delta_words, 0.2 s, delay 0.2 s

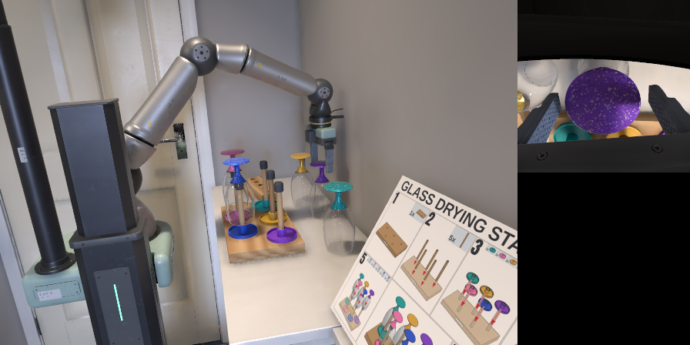R 173 319 1117, 0 100 0, 28 0 -96, 92. Base. Camera 489, -2 28 96, 100 8 0

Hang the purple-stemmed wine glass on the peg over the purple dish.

R down 5 tipaway 0
